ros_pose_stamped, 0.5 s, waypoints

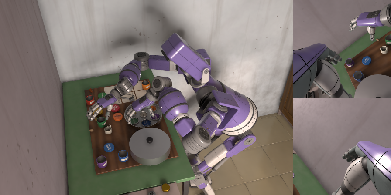R 660 38 203, 52 27 -81, 67 46 58, 96, tips 15 -12 123, 21 106 124, 4 106 125, -13 107 122. L 452 168 296, 0 0 -100, -100 0 0, 96, tips 15 12 123, 21 -106 124, 4 -106 125, -13 -107 122. Base. Camera 572 1262 1396, -10 -74 -67, -98 18 -5
right_pose: {position: {x: 0.6597, y: 0.0383, z: 0.2033}, orientation: {x: 0.455, y: 0.836, z: 0.255, w: 0.170}}
right_gripper: {position: 0.0960}
right_thumb: {thumb_x: 0.0150, thumb_y: -0.0121, thumb_z: 0.1231}
right_index: {index_x: 0.0211, index_y: 0.1057, index_z: 0.1242}
right_middle: {middle_x: 0.0040, middle_y: 0.1064, middle_z: 0.1253}
right_ring: {ring_x: -0.0125, ring_y: 0.1068, ring_z: 0.1216}
left_pose: {position: {x: 0.4522, y: 0.1682, z: 0.2958}, orientation: {x: -0.707, y: 0.707, z: 0.000, w: 0.000}}
left_gripper: {position: 0.0960}
left_thumb: {thumb_x: 0.0151, thumb_y: 0.0120, thumb_z: 0.1231}
left_index: {index_x: 0.0211, index_y: -0.1057, index_z: 0.1242}
left_middle: {middle_x: 0.0040, middle_y: -0.1062, middle_z: 0.1253}
left_ring: {ring_x: -0.0125, ring_y: -0.1069, ring_z: 0.1215}
base: {forward: 0.0000, left: 0.0000, turn_left: 0.000}

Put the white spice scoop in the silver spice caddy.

right_pose: {position: {x: 0.6272, y: 0.0198, z: 0.1748}, orientation: {x: 0.709, y: 0.694, z: 0.128, w: 0.012}}
right_thumb: {thumb_x: 0.0149, thumb_y: -0.0120, thumb_z: 0.1231}
right_index: {index_x: 0.0211, index_y: 0.1056, index_z: 0.1243}
right_middle: {middle_x: 0.0039, middle_y: 0.1063, middle_z: 0.1253}
right_ring: {ring_x: -0.0126, ring_y: 0.1067, ring_z: 0.1216}
left_pose: {position: {x: 0.4522, y: 0.1683, z: 0.2957}, orientation: {x: -0.707, y: 0.707, z: 0.000, w: 0.000}}
base: {forward: -0.0001, left: -0.0001, turn_left: 0.000}
